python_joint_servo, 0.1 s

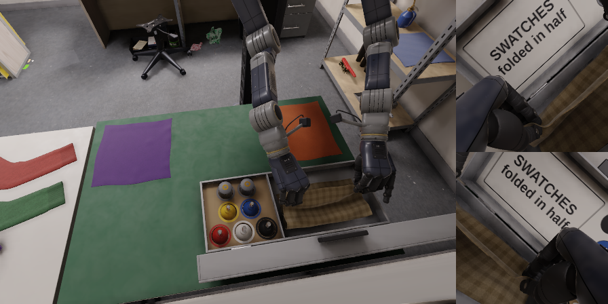R joints -29 45 52 52 4 -36 -46, 716 -98 59, 34 9 -94, 90 25 35, 0, tips 14 34 125, 18 48 124, 3 49 126, -12 47 122, -28 49 109. L joints 16 47 -58 53 13 -30 30, 713 85 61, 33 -7 -94, -92 20 -34, 0, tips 14 -39 124, 18 -50 125, 3 -48 126, -12 -47 122, -28 -103 103. Torso joints 597. Base. Camera 904 -305 638, -53 7 -84, 14 99 -1
right.servo_j([-0.503, 0.783, 0.901, 0.912, 0.064, -0.627, -0.797])
right.gripper.move(0.000)
right.move_thumb(0.014, 0.034, 0.125)
right.move_index(0.018, 0.048, 0.124)
right.move_middle(0.003, 0.049, 0.126)
right.move_ring(-0.012, 0.047, 0.122)
right.move_little(-0.028, 0.049, 0.109)
left.servo_j([0.276, 0.816, -1.005, 0.926, 0.234, -0.531, 0.516])
left.gripper.move(0.000)
left.move_thumb(0.014, -0.039, 0.124)
left.move_index(0.018, -0.050, 0.125)
left.move_middle(0.003, -0.048, 0.126)
left.move_ring(-0.012, -0.047, 0.122)
left.move_little(-0.028, -0.103, 0.103)
torso.move(0.597)
base.move(0.000, 0.000, 0.000)

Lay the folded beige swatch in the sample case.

right.servo_j([-0.510, 0.777, 0.902, 0.921, 0.050, -0.631, -0.787])
right.move_thumb(0.017, 0.061, 0.114)
right.move_index(0.020, 0.035, 0.119)
right.move_middle(0.005, 0.042, 0.122)
right.move_little(-0.027, 0.049, 0.109)
left.servo_j([0.280, 0.806, -1.006, 0.935, 0.227, -0.533, 0.517])
left.move_thumb(0.017, -0.062, 0.114)
left.move_index(0.020, -0.035, 0.118)
left.move_middle(0.005, -0.041, 0.121)
left.move_ring(-0.012, -0.048, 0.122)
